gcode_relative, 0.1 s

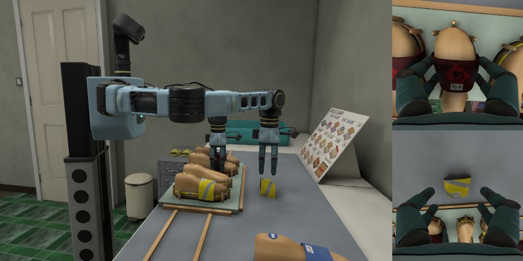R 567 -247 109, 0 0 -100, -35 -94 -1, 80, tips 18 -48 131, 19 48 131, -19 48 131, -19 -48 131. L 423 -98 68, 1 0 -100, -22 -98 0, 75, tips 19 43 131, 19 -48 131, -19 -42 131, -19 40 131. Base. Camera 284 -1011 366, 6 98 -17, 100 -6 0

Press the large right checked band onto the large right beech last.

T1 G91 G1 X0.3 Y0.1 Z-1.8 A0.0 B0.1 C0.2 S80.6
T2 G91 G1 X0.0 Y0.0 Z0.0 A0.0 B0.0 C0.0 S60.3
